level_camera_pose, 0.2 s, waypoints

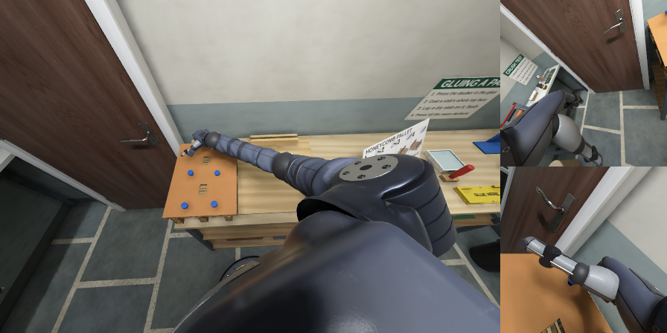R -254 649 577, -19 96 23, -62 -29 73, 7, tips 123 19 41, 21 41 64, 5 40 64, -10 38 59, -21 38 54. L -533 467 -66, 0 100 0, 61 0 -79, 96, tips 15 12 123, 21 -106 124, 4 -106 125, -13 -107 122, -28 -104 102. Base. Head -38 55. Camera 766, 0 82 57, 100 0 0
R437662394481596523438471573007t500500500i500500500m500500500r500500500l500500500 L367617233500600500561500421096t500500500i500500500m500500500r500500500l500500500 B500500500 E500500

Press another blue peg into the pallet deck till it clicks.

R430664394481596522435471570008t500500501i500499500r500499500
